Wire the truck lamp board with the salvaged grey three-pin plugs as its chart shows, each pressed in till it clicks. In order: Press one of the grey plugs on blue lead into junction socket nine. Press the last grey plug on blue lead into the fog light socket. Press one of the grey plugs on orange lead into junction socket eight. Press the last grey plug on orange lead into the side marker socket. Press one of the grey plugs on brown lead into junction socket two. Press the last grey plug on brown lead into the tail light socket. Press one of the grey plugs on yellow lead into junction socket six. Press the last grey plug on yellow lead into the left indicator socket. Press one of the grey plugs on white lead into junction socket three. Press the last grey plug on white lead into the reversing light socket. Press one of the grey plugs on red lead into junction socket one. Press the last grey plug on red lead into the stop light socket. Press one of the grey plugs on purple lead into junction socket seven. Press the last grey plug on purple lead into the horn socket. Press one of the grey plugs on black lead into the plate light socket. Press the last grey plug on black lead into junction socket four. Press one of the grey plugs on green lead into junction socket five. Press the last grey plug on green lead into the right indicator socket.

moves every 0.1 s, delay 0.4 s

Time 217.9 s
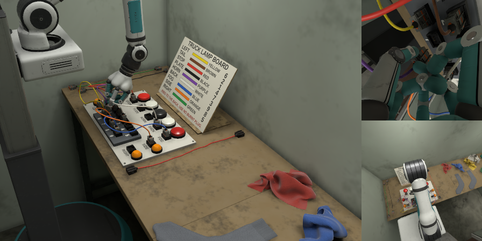C533 R427702587452585479552509415015t500478651i525490608m496495633r494516643l520506593e448549595

hold
hold
hold
hold
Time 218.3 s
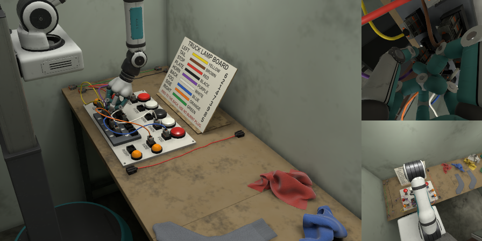C533 R427705587452586479552509415015t500478651i525490608m495495633r494517643l520506593e449550595

hold
hold
hold
hold
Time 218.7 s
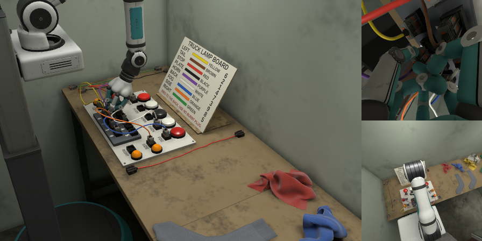C533 R427705587453586479553509415015t500478651i525490608m495495633r494517643l520506593e449550595

hold
hold
hold
hold
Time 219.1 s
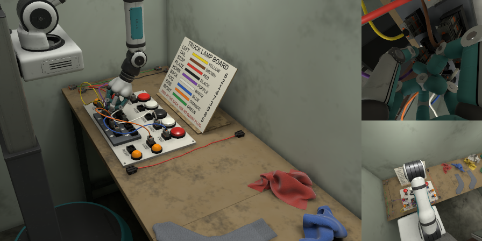C533 R427705587453586479553509415015t500478651i525490608m495495633r494517643l520506593e449550595

hold
R500504499501500501500
R500508499501499501500
R500508499501499501500
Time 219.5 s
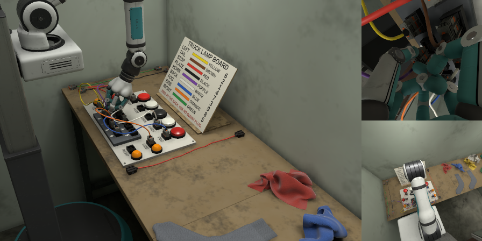C533 R427705587453586479553509415015t500478651i525490608m495495633r494517643l520506593e449550595

R500506500
R500505500
R500505499
R500506498503500502500
